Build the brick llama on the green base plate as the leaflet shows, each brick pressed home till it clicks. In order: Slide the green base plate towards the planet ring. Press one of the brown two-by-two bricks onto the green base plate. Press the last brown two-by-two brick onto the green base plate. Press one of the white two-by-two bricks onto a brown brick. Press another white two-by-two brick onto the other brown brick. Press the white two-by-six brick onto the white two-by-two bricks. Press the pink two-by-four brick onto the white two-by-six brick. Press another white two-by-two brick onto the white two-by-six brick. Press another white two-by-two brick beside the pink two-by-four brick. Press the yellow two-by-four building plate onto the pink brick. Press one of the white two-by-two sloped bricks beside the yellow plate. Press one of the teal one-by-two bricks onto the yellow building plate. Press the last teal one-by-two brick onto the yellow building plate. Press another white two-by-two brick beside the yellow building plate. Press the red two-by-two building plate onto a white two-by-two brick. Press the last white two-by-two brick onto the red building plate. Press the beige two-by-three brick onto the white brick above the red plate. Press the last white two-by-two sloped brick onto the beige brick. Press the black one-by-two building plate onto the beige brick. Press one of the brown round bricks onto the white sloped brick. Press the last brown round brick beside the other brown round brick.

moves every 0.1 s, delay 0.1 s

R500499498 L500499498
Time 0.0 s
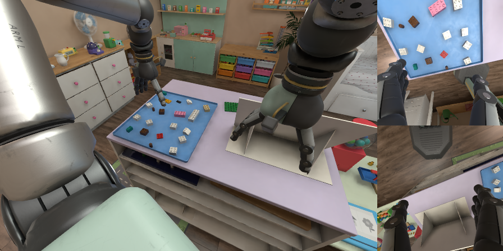C542 R543571307501600499427501568126t500425645i523574647m500574647r477574647e576490238 L459590392501600500573499432126t500576645i523426647m500426647r477426647e426495324 E543542

B500501500
B499505500
B498510500
B496515500
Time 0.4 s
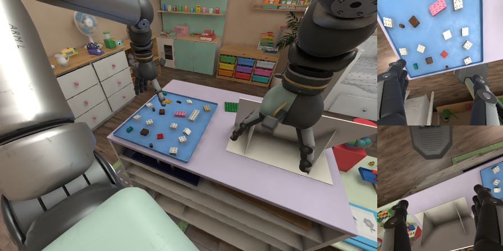C542 R543571307500600499427501568126t500425645i523574647m500574647r477574647e575490238 L459590392500600500573499432126t500576645i523426647m500426647r477426647e425495324 E543542

B495520500
B494525500
B494529500
B493533500
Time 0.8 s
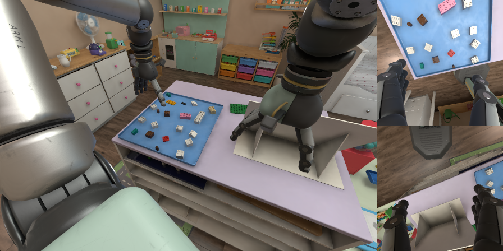C542 R543571307501600499427501568126t500425645i523574647m500574647r477574647e575490238 L459590392501600500573499432126t500576645i523426647m500426647r477426647e425495325 E543542

B491537500
B490541500
B490546500
B489549500
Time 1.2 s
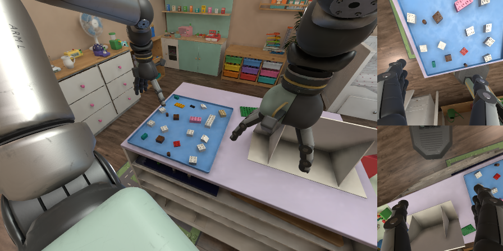C542 R543571307500600499427501568126t500425645i523574647m500574647r477574647e577490237 L459590392501600500573499432126t500576645i523426647m500426647r477426647e427495323 E543542

B488551500
B488555500
B487557500
B486559501
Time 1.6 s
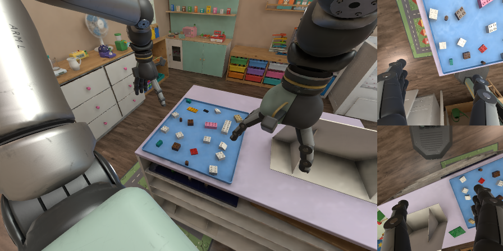C542 R543571307500600499427501568126t500425645i523574647m500574647r477574647e575490238 L459590392501600500573499432126t500576645i523426647m500426647r477426647e425495325 E543542

L499499499 B486561501
B486563500
B486564500
B485565500
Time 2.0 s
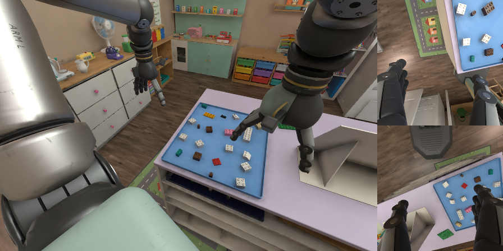C542 R543571307501600499427501568126t500425645i523574647m500574647r477574647e579490236 L459590392501600499573499432126t500576645i523426647m500426647r477426647e429495323 E543542

B485566500
B485566500
B485565500
B485564500
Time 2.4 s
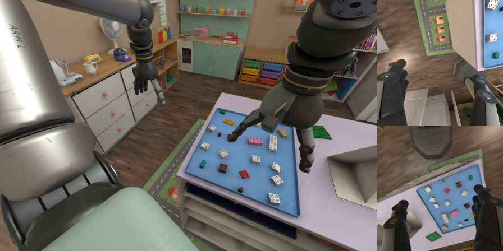C542 R543571307501600499427501568126t500425645i523574647m500574647r477574647e576490238 L459590392501600499573499432126t500576645i523426647m500426647r477426647e426495324 E543542

B486564500
B486562500
B486560500
B487558500
